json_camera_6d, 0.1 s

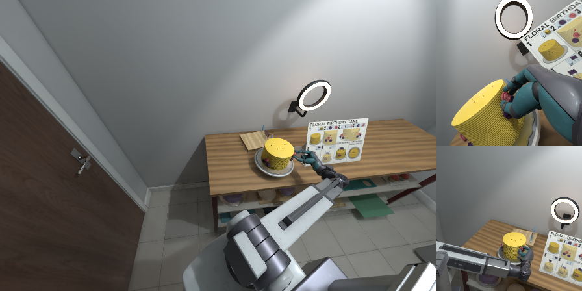R 462 54 861, -87 -17 47, 42 -75 50, 20, tips 14 30 122, 24 63 123, 6 66 122, -8 28 64, -17 31 57. Base. Camera 1655, 0 -71 -71
{"arm": {"position": [0.462, 0.054, 0.861], "rotation": [-0.267, -0.635, -0.725, 0.422, -0.753, 0.504], "gripper": 0.020, "thumb": [0.014, 0.030, 0.122], "index": [0.024, 0.063, 0.123], "middle": [0.006, 0.066, 0.122], "ring": [-0.008, 0.028, 0.064], "little": [-0.017, 0.031, 0.057]}, "base": [0.000, 0.000, 0.000]}

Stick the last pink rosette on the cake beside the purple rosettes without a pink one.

{"arm": {"position": [0.459, 0.053, 0.862], "rotation": [-0.268, -0.635, -0.725, 0.422, -0.754, 0.504], "gripper": 0.005, "thumb": [0.014, 0.041, 0.119], "index": [0.023, 0.057, 0.121], "middle": [0.006, 0.061, 0.121], "ring": [-0.008, 0.028, 0.064], "little": [-0.017, 0.031, 0.057]}, "base": [0.000, 0.000, 0.000]}
